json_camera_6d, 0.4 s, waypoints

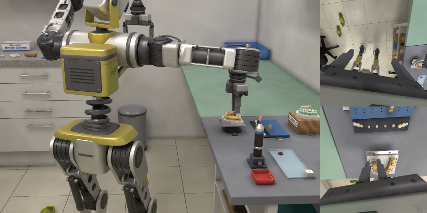R 317 12 1610, 0 95 32, 21 31 -93, 19. L -98 -299 1752, 1 95 32, 95 9 -29, 110. Base. Camera 612, 0 -95 -32
{"right": {"position": [0.317, 0.012, 1.610], "rotation": [0.977, -0.069, 0.202, 0.214, 0.312, -0.926], "gripper": 0.019}, "left": {"position": [-0.098, -0.299, 1.752], "rotation": [0.300, -0.308, 0.903, 0.954, 0.092, -0.286], "gripper": 0.110}, "base": [0.000, 0.000, 0.000]}

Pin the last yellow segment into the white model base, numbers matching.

{"right": {"position": [0.366, 0.001, 1.590], "rotation": [0.774, -0.203, 0.599, 0.633, 0.247, -0.734], "gripper": 0.022}, "left": {"position": [-0.098, -0.299, 1.752], "rotation": [0.300, -0.308, 0.903, 0.954, 0.091, -0.286], "gripper": 0.110}, "base": [0.000, 0.000, 0.000]}
